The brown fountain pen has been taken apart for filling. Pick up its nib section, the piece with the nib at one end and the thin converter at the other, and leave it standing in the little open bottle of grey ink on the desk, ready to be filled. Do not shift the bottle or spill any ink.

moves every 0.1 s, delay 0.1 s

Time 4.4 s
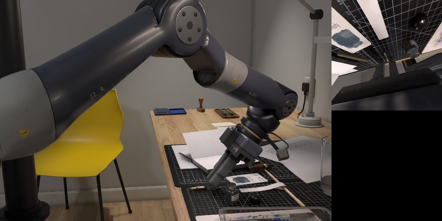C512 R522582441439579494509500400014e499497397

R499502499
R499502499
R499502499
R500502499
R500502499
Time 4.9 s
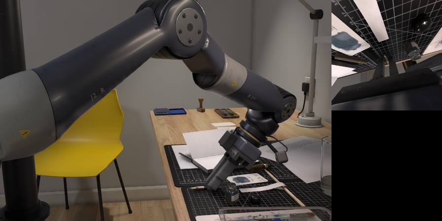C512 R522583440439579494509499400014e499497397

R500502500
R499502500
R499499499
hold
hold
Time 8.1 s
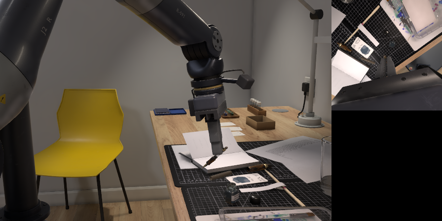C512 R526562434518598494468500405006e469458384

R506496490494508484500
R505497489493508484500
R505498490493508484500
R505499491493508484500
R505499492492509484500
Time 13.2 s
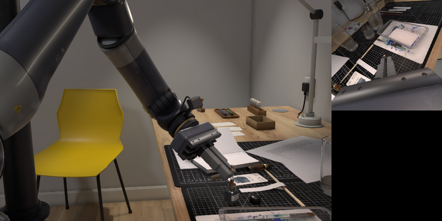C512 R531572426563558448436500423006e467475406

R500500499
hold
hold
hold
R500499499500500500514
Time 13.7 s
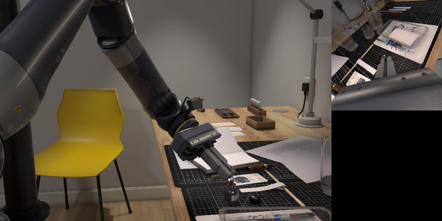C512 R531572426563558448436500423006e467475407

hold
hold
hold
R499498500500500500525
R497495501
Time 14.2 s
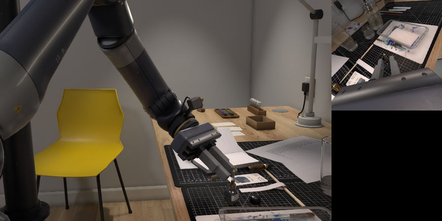C512 R531572426563558448436500423024e467475406

R494490503
R491482506
R489476508
R486472510
R486473510
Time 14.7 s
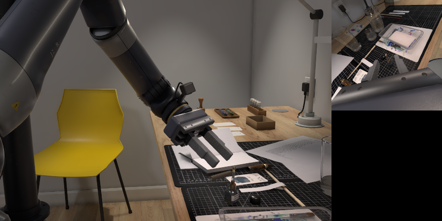C512 R526563429563558448436500423045e464471405

R489477508
R492482506
R494488503
R497493501
R499497500
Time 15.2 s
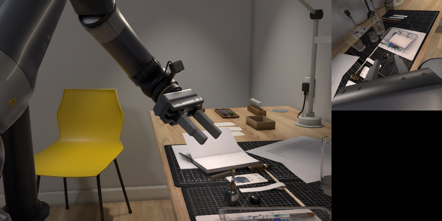C512 R521553433563558448436500423045e459467403

hold
hold
hold
hold
hold
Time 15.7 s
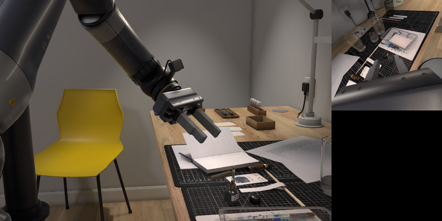C512 R521553433563558448436500423045e458467402

hold
hold
hold
hold
hold
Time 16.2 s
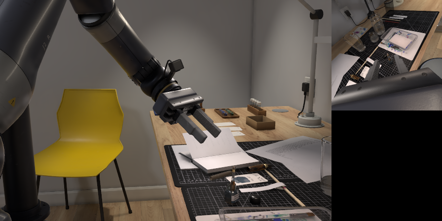C512 R521553433563558448436500423045e458467402

done
